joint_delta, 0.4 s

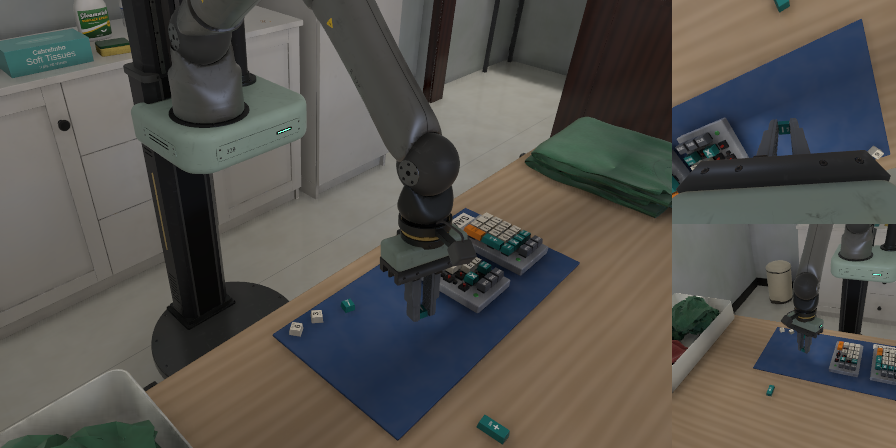R joints 9 52 4 83 -6 39 15, 667 -74 54, 11 -2 -99, -30 -95 -2, 16. Torso joints 522. Base. Camera 978 -572 596, -57 59 -57, 70 71 2

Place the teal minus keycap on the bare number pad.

R339501369472581568957491 T499 B500500500
